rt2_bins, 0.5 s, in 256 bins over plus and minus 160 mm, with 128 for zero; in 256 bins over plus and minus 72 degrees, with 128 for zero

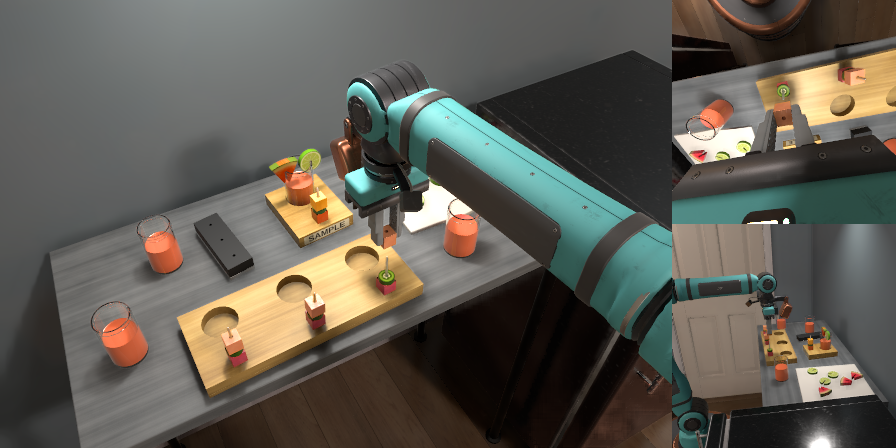R 453 117 1039, 0 0 -100, -21 98 0, 22. Base. Camera -83 330 1625, 69 -18 -70, -29 -96 -5

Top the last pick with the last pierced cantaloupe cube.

0 128 128 104 129 128 129 215 128 128 128
